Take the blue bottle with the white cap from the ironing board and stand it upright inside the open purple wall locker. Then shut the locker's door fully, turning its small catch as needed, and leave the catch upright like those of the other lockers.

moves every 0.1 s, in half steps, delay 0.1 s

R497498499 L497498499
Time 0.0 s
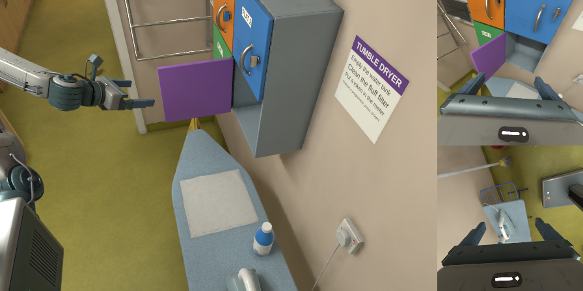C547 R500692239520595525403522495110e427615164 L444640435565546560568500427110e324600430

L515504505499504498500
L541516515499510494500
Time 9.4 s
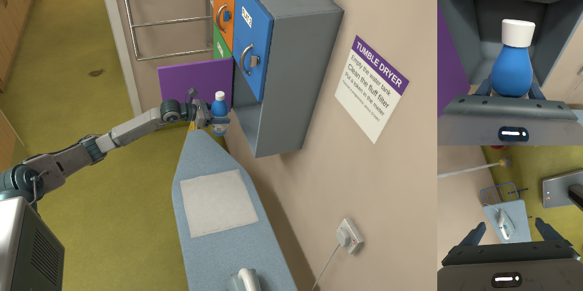C547 R501692240520595524403522495110e427615164 L511698478594526522523500403065e378723450

hold
hold
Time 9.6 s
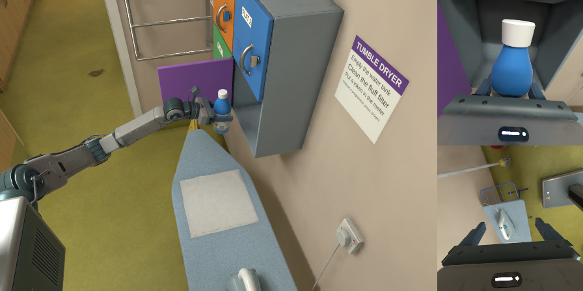C547 R501692240520595524403522495110e427616164 L513698479594526523524500403065e381723449

hold
hold
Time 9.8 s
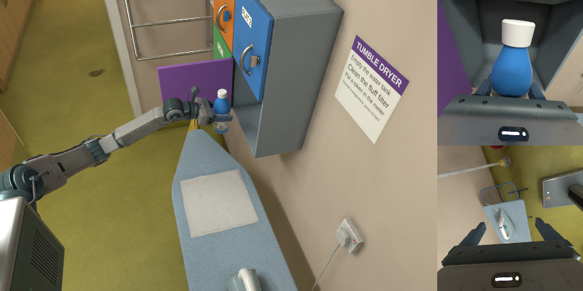C547 R500692239520595525403522495110e427616163 L512698479594526524524500403065e381724449

hold
hold
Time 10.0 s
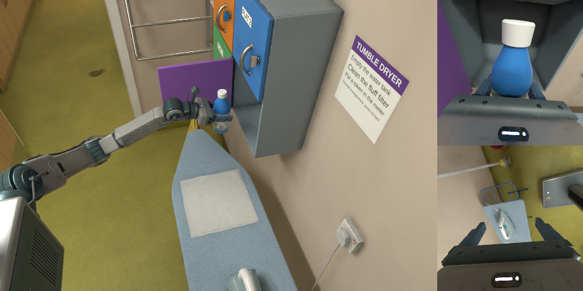C547 R500692239520595524403522495110e427616164 L512698479594526524524500403065e381724449

L499492494
hold
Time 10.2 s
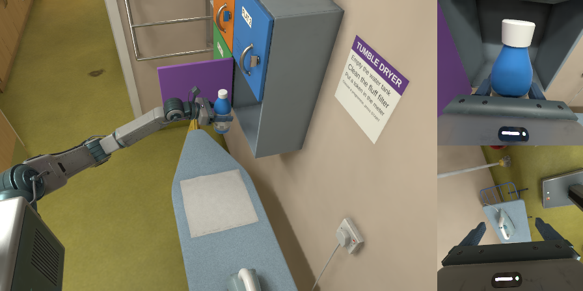C547 R501692239520595524403522495110e427616164 L513698479594526524524500403065e382724449

hold
hold
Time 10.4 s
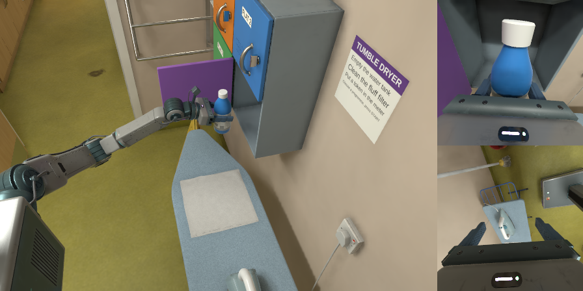C547 R500692239520595524403522495110e427616164 L513698479594526524524500403065e382724449

hold
hold
L521496504
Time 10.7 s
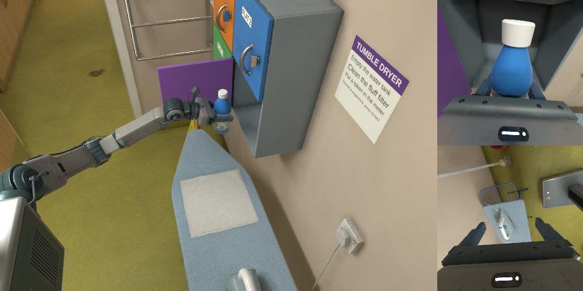C547 R500692239520595524403522495110e427616164 L513698479594526524524500403065e382724448

L545498510
L581500520
